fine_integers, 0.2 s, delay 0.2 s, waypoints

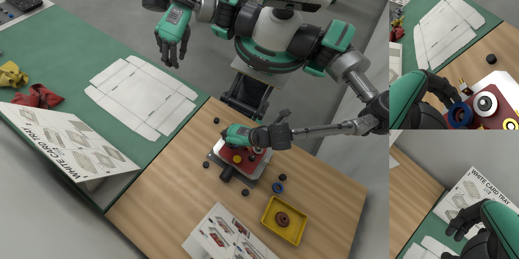R 469 -179 359, 0 0 -100, 100 -1 0, 23, tips 15 28 124, 24 66 126, 6 66 125, -10 40 66, -21 39 60. L 490 73 115, 0 1 -100, 9 100 1, 33, tips 15 -23 124, 24 -71 126, 6 -70 125, -10 -42 56, -22 -42 51. Base. Camera 842 97 766, -43 -24 -87, -53 85 3
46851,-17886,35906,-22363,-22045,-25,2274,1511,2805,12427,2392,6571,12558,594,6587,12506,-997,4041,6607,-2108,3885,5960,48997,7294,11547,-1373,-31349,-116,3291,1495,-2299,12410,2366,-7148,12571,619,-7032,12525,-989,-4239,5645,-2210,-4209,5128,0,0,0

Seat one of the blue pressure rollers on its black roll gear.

46825,-17822,35854,-22558,-21962,-75,2344,1526,2764,12428,2393,6636,12558,592,6593,12504,-1001,4042,6612,-2131,3825,5919,48997,7294,10547,-1390,-31414,-58,1863,1582,-3418,12169,2275,-6500,12407,621,-6566,12365,-1011,-4165,5728,-2133,-4101,5241,35,7,-6
